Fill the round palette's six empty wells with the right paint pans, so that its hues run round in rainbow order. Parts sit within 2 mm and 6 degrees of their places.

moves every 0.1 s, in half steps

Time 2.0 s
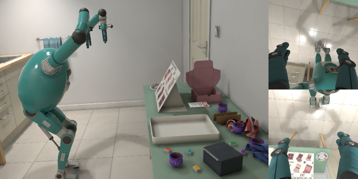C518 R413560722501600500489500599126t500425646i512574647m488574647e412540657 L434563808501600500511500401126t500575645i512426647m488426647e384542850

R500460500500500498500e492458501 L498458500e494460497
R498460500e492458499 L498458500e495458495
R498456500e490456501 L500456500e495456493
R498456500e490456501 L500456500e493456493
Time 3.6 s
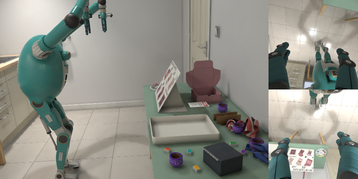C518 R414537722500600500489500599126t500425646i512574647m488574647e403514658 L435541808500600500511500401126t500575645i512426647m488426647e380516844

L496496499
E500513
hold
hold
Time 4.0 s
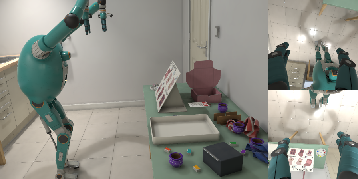C518 R414537722500600500489500599126t500425646i512574647m488574647e403514658 L435541808500600500511500401126t500575645i512426647m488426647e380516844

hold
hold
hold
E491506
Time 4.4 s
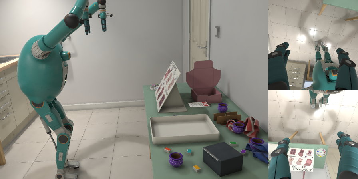C518 R414537722500600500489500599126t500425646i512574647m488574647e403514658 L435540808500600500511500401126t500575645i512426647m488426647e380516844

E467522
E435544
E408562
E397569
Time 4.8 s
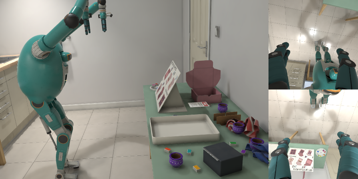C518 R414537722500600500489500599126t500425646i512574647m488574647e403514658 L435540808500600500511500401126t500575645i512426647m488426647e380516844

E408561
E438542
hold
hold
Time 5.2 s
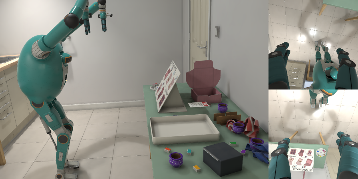C518 R414537722500600500489500599126t500425646i512574647m488574647e403514658 L435540808500600500511500401126t500575645i512426647m488426647e380516844

hold
hold
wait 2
Rt500502500i500498500m500498500 L502510519500498500500t500497500i500503500m500503500e489496510
Rt500511500i500489500m500489500 L502524539t500489500i500511500m500511500e478500524
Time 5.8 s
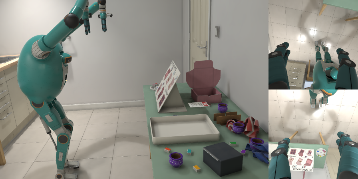C518 R414537722500600500489500599126t500425646i512574647m488574647e403514658 L435541808500600500511500401126t500575645i512426647m488426647e379516845

Rt500512500i500488500m500488500 L504534560499494498500t500488500i500512500m500512500e469498532
Rt500511499i500489499m500489499 L503538573500492500500t500489500i500511500m500511500e464494532
Rt500508499i500490499m500490499 L503530578500492500500t500492500i500511500m500511500e470500530
R500502500t500506500i500489500m500489500 L502522576500492500500t500494500i500511500m500511500e476512529
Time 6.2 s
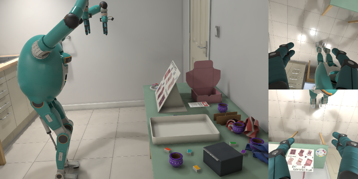C518 R414537722500600500489500599103t500439645i512559647m488559647e403514658 L436549824499600500517500401103t500561646i512441647m488441647e372516852

Rt500506500i500488500m500488500 L501510564501494497500t500495500i500511500m500511500e480508523
Rt500506500i500487500m500487500 L499506545t500494500i500511500m500511500
Rt500507500i500488500m500488500 L499504522500498500500t500493500i500511500m500511500
Rt500508500i500488500m500488500 L501502506t500492500i500511500m500511500
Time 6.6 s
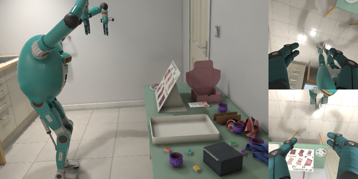C518 R413537722500600500489500599081t500446646i512544646m488544646e403514657 L436551835500600499520499402082t500554646i512454647m488454647e369517855

Rt500508500i500488500m500488500 Lt500492500i500511500m500511500
Rt500509500i500488500m500488500 Lt500491500i500512500m500512500
Rt500509500i500495500m500495500 Lt500491500i500511500m500511500
Rt500509500i500495500m500495500 Lt500491500i500505500m500505500
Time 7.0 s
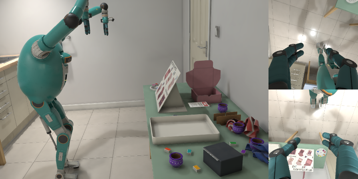C518 R414537722500600500489500599058t500456646i512532647m488532647e403514657 L436551835500600500520500402059t500544646i512467647m488467647e369517855

Rt500511500i500497500m500497500 Lt500490500i500504500m500504500
Rt500508500i500499500m500499500 Lt500489500
Rt500506499i500494499m500494499 Lt500497499i500505499m500505499
Rt500503500i500498500m500498500 Lt500491498i500510498m500510498 B501498500
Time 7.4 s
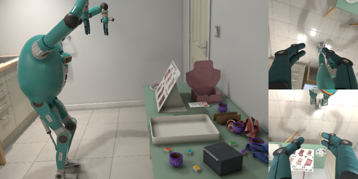C518 R414537722500600500489500599046t500467645i512530647m488530647e403514657 L436551835500600500520500402045t500533646i512471647m488471647e369517855

Rt500505499i500496499m500496499 Lt500496499i500502499m500502499 B502496500
Rt500512497i500492498m500492498 Lt500491498i500504499m500504499 B503494499
Rt500502500i500499500m500499500 Lt500500501i500495501m500495501 B504492499
Ri500503501m500503501 B505491499
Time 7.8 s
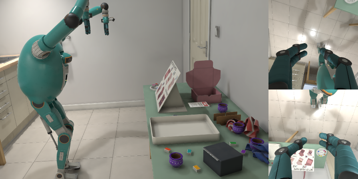C518 R415537720500600500489500599033t500474644i512524645m488524645e404514655 L438551833500600500520500402034t500527644i512476646m488476646e371517853

B506489499
B507487499
Lt500501500 B509485499
B510483498
